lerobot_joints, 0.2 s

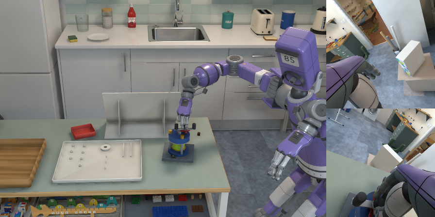R joints 123 77 -104 100 115 -54 -44, 480 -311 177, 0 -1 -100, 54 84 -1, 15, tips 12 32 124, 24 59 125, 6 63 126, -10 41 58. L joints 50 86 22 127 83 -108 49, 362 385 397, 0 0 -100, -94 -34 0, 96, tips 15 12 123, 21 -106 124, 4 -106 125, -13 -107 122. Torso joints 436. Base. Camera 1018 1305 1169, -22 -86 -47, -97 24 2
{"right_j1.pos": 123.2, "right_j2.pos": 76.9, "right_j3.pos": -104.1, "right_j4.pos": 100.1, "right_j5.pos": 115.0, "right_j6.pos": -54.3, "right_j7.pos": -43.5, "right_grip.pos": 15, "right_thumb_x.pos": 12.2, "right_thumb_y.pos": 31.6, "right_thumb_z.pos": 123.8, "right_index_x.pos": 23.9, "right_index_y.pos": 59.3, "right_index_z.pos": 125.2, "right_middle_x.pos": 6.1, "right_middle_y.pos": 63.4, "right_middle_z.pos": 126.2, "right_ring_x.pos": -9.9, "right_ring_y.pos": 41.2, "right_ring_z.pos": 57.6, "left_j1.pos": 50.5, "left_j2.pos": 85.9, "left_j3.pos": 21.9, "left_j4.pos": 126.6, "left_j5.pos": 83.4, "left_j6.pos": -108.4, "left_j7.pos": 49.4, "left_grip.pos": 100, "left_thumb_x.pos": 15.0, "left_thumb_y.pos": 12.0, "left_thumb_z.pos": 123.1, "left_index_x.pos": 21.1, "left_index_y.pos": -105.7, "left_index_z.pos": 124.2, "left_middle_x.pos": 4.0, "left_middle_y.pos": -106.2, "left_middle_z.pos": 125.3, "left_ring_x.pos": -12.6, "left_ring_y.pos": -106.9, "left_ring_z.pos": 121.5, "t1.pos": 435.7, "forward.pos": 0.0, "left.pos": 0.0, "turn_left.pos": 0.0}

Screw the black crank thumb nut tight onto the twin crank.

{"right_j1.pos": 123.3, "right_j2.pos": 76.9, "right_j3.pos": -104.1, "right_j4.pos": 100.1, "right_j5.pos": 114.9, "right_j6.pos": -54.4, "right_j7.pos": -43.4, "right_grip.pos": 25, "right_thumb_x.pos": 13.7, "right_thumb_y.pos": 27.1, "right_thumb_z.pos": 123.8, "right_index_x.pos": 23.9, "right_index_y.pos": 66.8, "right_index_z.pos": 124.7, "right_middle_x.pos": 6.1, "right_middle_y.pos": 67.9, "right_middle_z.pos": 125.7, "right_ring_x.pos": -9.9, "right_ring_y.pos": 40.7, "right_ring_z.pos": 60.1, "left_j1.pos": 50.5, "left_j2.pos": 85.9, "left_j3.pos": 21.9, "left_j4.pos": 126.6, "left_j5.pos": 83.5, "left_j6.pos": -108.4, "left_j7.pos": 49.4, "left_grip.pos": 100, "left_thumb_x.pos": 15.0, "left_thumb_y.pos": 12.0, "left_thumb_z.pos": 123.1, "left_index_x.pos": 21.1, "left_index_y.pos": -105.7, "left_index_z.pos": 124.2, "left_middle_x.pos": 4.0, "left_middle_y.pos": -106.2, "left_middle_z.pos": 125.3, "left_ring_x.pos": -12.6, "left_ring_y.pos": -106.9, "left_ring_z.pos": 121.5, "t1.pos": 435.7, "forward.pos": 0.0, "left.pos": -0.1, "turn_left.pos": 0.0}
